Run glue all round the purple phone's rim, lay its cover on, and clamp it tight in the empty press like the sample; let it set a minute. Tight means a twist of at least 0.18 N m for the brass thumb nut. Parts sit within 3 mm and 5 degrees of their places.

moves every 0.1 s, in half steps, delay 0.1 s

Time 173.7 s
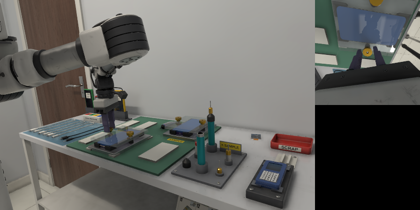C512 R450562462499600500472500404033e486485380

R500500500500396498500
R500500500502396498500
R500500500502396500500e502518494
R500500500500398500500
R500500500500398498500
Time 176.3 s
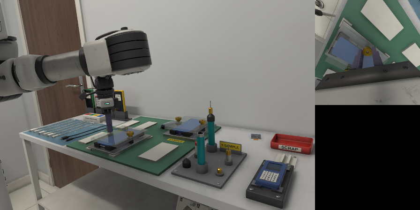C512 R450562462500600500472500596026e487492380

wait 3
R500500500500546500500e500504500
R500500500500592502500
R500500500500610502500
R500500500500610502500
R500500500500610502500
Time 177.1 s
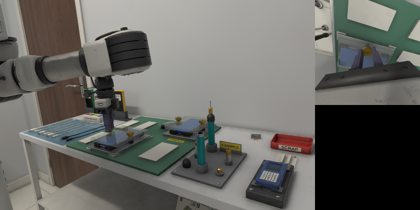C512 R450562462500600500525500597025e487492380

R500500500498610502500e502498498
R500500500498612502500
R500500500498612502500
R500500500500610502500
R500500500500610502500
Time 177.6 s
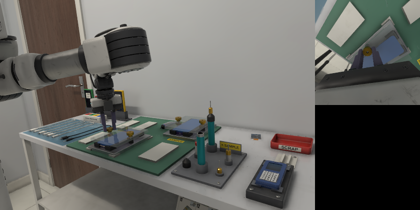C512 R450562462500600500596500529025e487490380

R500500500498612502500
R502500500498612502500
R502500500500612502500
R502500500500610502500
R502500500500610502500e498498498
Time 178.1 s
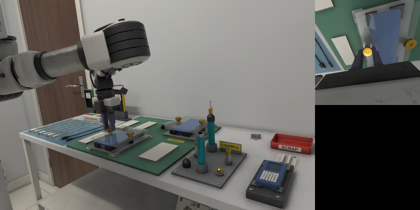C512 R450562462500600500575500434025e486487380

R502500500500604502500
R502500500500566500500
R502500500500526500500
hold
hold
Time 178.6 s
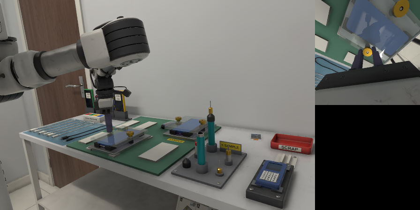C512 R450562462500600500516500401026e486486380

R500500500500502500512
hold
hold
hold
R500498500
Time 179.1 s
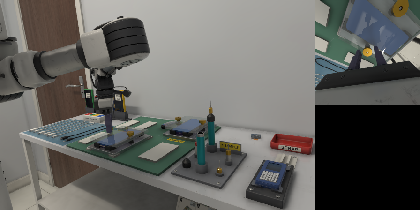C512 R450562462500600500515500401038e486486380

R500484500
R500464498500500500540
R495440492500500500540
R487422483500500500529
R478418471
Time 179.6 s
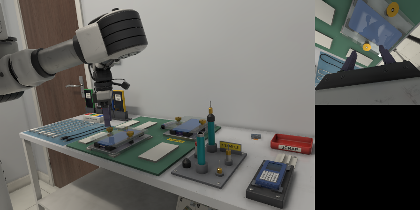C512 R449553461500600500515500401073e485482379

R474426464
R478446471
R485466481e493490484
R493484491e498500494
hold
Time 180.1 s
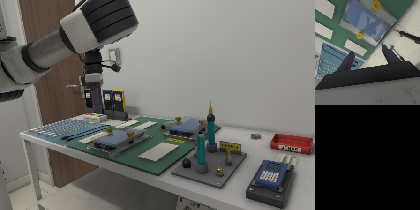C512 R444537454500600500515500401080e481474371

hold
hold
hold
hold
hold
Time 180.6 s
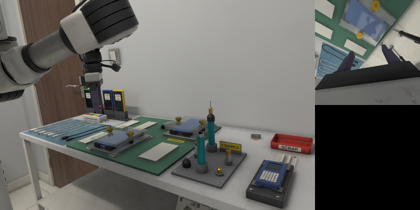C512 R444537454500600500515500401080e481475371

hold
hold
hold
hold
hold
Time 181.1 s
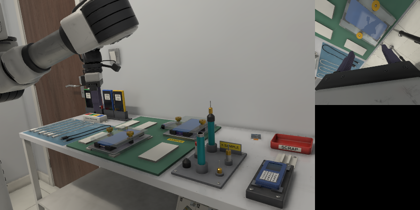C512 R444537454500600500515500401080e481475371

hold
hold
hold
hold
hold
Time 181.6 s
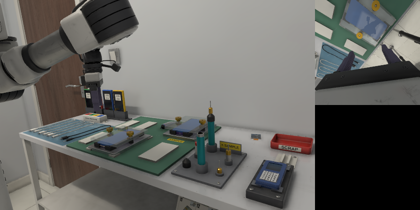C512 R444537454500600500515500401080e481475371

hold
hold
hold
hold
hold
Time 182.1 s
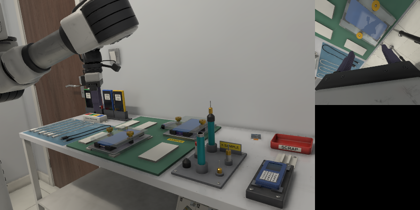C512 R444537454500600500515500401080e481475371

hold
hold
hold
hold
hold
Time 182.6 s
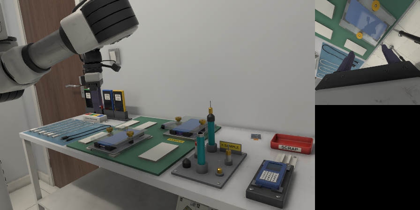C512 R444537454500600500515500401080e481475371

hold
hold
hold
hold
hold
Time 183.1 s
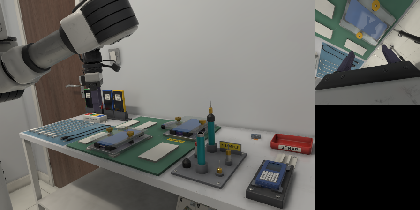C512 R444537454500600500515500401080e481475371

hold
hold
hold
hold
hold
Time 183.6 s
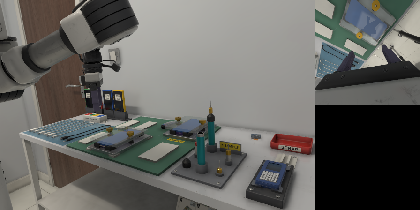C512 R444537454500600500515500401080e481475371

hold
hold
hold
hold
hold
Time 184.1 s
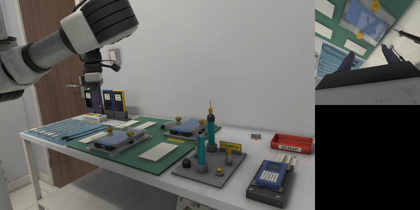C512 R444537454500600500515500401080e481475371

hold
hold
hold
hold
hold
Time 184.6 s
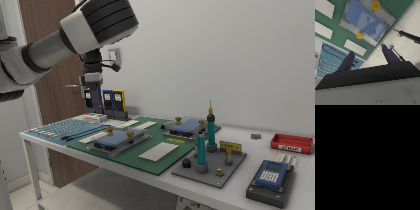C512 R444537454500600500515500401080e481475371

hold
hold
hold
hold
hold
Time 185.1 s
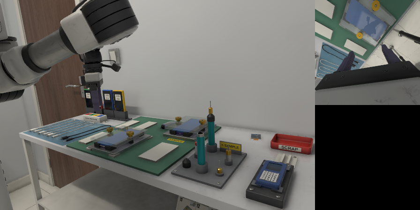C512 R444537454500600500515500401080e481475371

hold
hold
hold
hold
hold
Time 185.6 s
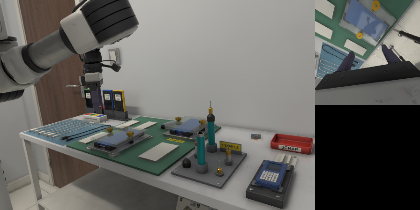C512 R444537454500600500515500401080e481475371

hold
hold
hold
hold
hold
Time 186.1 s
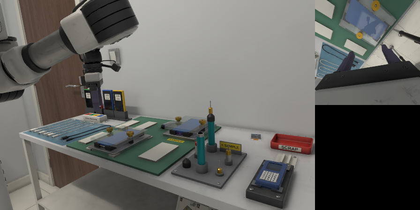C512 R444537454500600500515500401080e481475371

hold
hold
hold
hold
hold
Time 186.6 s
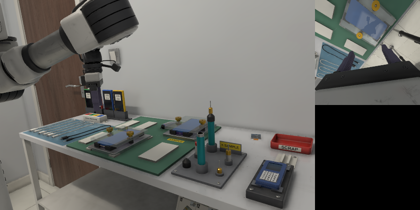C512 R444537454500600500515500401080e481475371

hold
hold
hold
hold
hold
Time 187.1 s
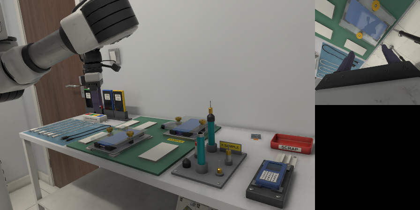C512 R444537454500600500515500401080e481475371

hold
hold
hold
hold
hold
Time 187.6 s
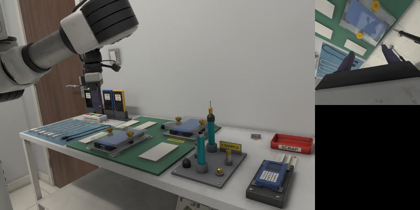C512 R444537454500600500515500401080e481475371

hold
hold
hold
hold
hold
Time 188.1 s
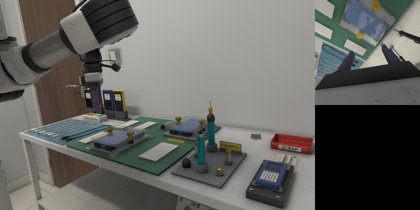C512 R444537454500600500515500401080e481475371

hold
hold
hold
hold
hold
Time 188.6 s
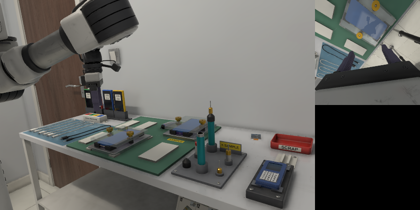C512 R444537454500600500515500401080e481475371

hold
hold
hold
hold
hold
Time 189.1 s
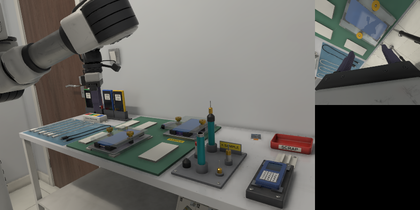C512 R444537454500600500515500401080e481475371

hold
hold
hold
hold
hold
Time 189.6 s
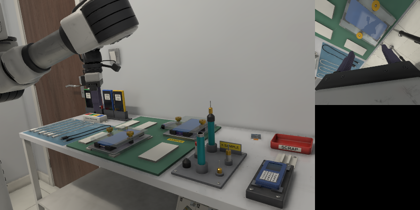C512 R444537454500600500515500401080e481475371

hold
hold
hold
hold
hold
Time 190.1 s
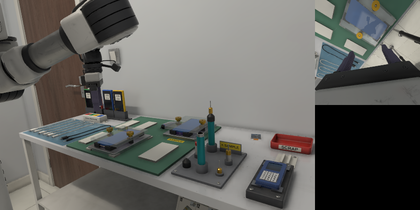C512 R444537454500600500515500401080e481475371

hold
hold
hold
hold
hold
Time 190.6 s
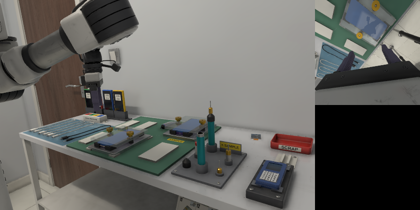C512 R444537454500600500515500401080e481475371

hold
hold
hold
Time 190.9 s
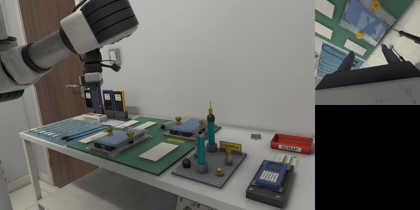C512 R444537454500600500515500401080e481475371

hold
hold
hold
hold
hold
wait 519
done
